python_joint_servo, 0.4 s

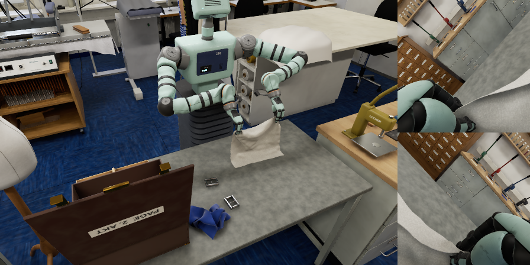R joints 61 34 -62 114 62 -115 118, 472 -40 188, 11 0 -99, 99 0 11, 0, tips 13 37 104, 18 42 105, 3 38 105. L joints 60 65 -65 126 60 -90 108, 472 186 197, 12 0 -99, -99 0 -12, 0, tips 13 -41 103, 19 -44 106, 4 -33 101. Torso joints 312. Base. Camera 1308 -578 935, -74 30 -61, 38 92 -2
right.servo_j([1.065, 0.586, -1.081, 1.994, 1.087, -2.013, 2.065])
right.gripper.move(0.000)
right.move_thumb(0.013, 0.037, 0.104)
right.move_index(0.018, 0.042, 0.105)
right.move_middle(0.003, 0.038, 0.105)
left.servo_j([1.053, 1.126, -1.141, 2.203, 1.042, -1.573, 1.884])
left.gripper.move(0.000)
left.move_thumb(0.013, -0.041, 0.103)
left.move_index(0.019, -0.044, 0.106)
left.move_middle(0.004, -0.033, 0.101)
torso.move(0.312)
base.move(0.000, 0.000, 0.000)

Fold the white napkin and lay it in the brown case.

right.servo_j([0.995, 0.577, -1.130, 2.088, 1.035, -2.096, 2.163])
right.move_thumb(0.019, 0.073, 0.081)
right.move_index(0.014, 0.015, 0.089)
right.move_middle(0.005, 0.025, 0.097)
left.servo_j([0.973, 1.136, -1.166, 2.307, 0.946, -1.630, 1.980])
left.move_thumb(0.018, -0.074, 0.081)
left.move_index(0.015, -0.015, 0.089)
left.move_middle(0.005, -0.027, 0.097)
